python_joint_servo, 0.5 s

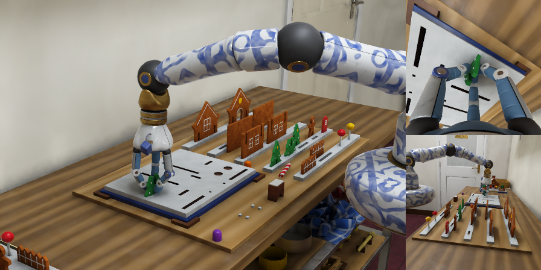R joints -31 69 -51 62 57 71 6, 658 109 830, 0 10 -99, 91 -40 -4, 3, tips 0 -13 145, 6 5 145, -6 5 144. Torso joints 514. Camera 314 1274 1397, 18 -92 -34, -98 -20 1
arm.servo_j([-0.543, 1.202, -0.887, 1.089, 0.989, 1.234, 0.099])
arm.gripper.move(0.003)
arm.move_thumb(0.000, -0.013, 0.145)
arm.move_index(0.006, 0.005, 0.145)
arm.move_middle(-0.006, 0.005, 0.144)
torso.move(0.514)

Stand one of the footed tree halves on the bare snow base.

arm.gripper.move(0.011)
arm.move_thumb(0.000, -0.018, 0.145)
arm.move_index(0.010, 0.007, 0.144)
arm.move_middle(-0.010, 0.007, 0.144)
